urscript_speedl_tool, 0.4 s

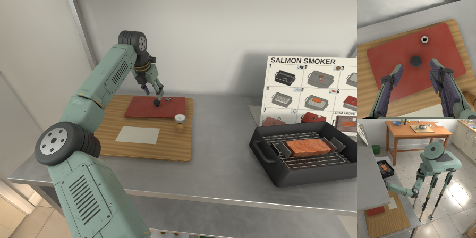R -113 351 639, 14 93 34, 93 0 -37, 58. Base. Head 6 38. Camera 455, 0 62 79, 100 0 0

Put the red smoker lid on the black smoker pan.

speedl(in_tool([0.001, 0.000, 0.021, 0.00, 0.00, 0.00]), a=5)
rq_move(132)
set_base([0.000, 0.000, 0.000])
set_head([0.00, 0.00])
